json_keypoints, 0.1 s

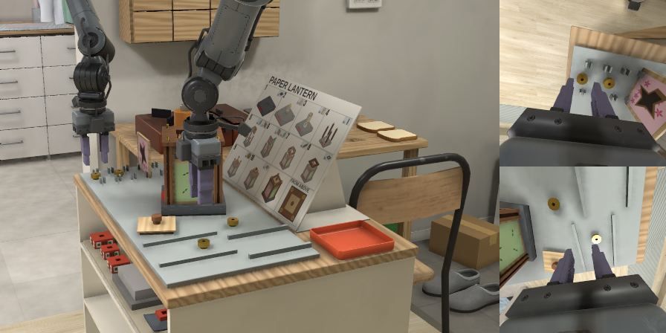R 319 -158 872, 0 0 -100, -3 -100 1, 35. L 220 305 826, 0 0 -100, 100 0 0, 35. Base. Camera -182 -1397 1362, 42 85 -31, 90 -44 2
{"right": {"points": [319.3, -157.3, 991.7, 319.8, -130.4, 871.6, 318.2, -185.5, 871.9]}, "left": {"points": [220.0, 305.7, 946.3, 247.5, 305.4, 826.3, 192.7, 305.5, 826.2]}, "base": [0.0, 0.0, 0.000]}

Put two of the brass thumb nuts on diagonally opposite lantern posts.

{"right": {"points": [311.7, -184.3, 958.9, 311.4, -156.8, 838.9, 313.1, -211.8, 838.9]}, "left": {"points": [219.9, 305.9, 946.5, 247.4, 305.5, 826.5, 192.6, 305.6, 826.4]}, "base": [0.0, 0.1, 0.000]}
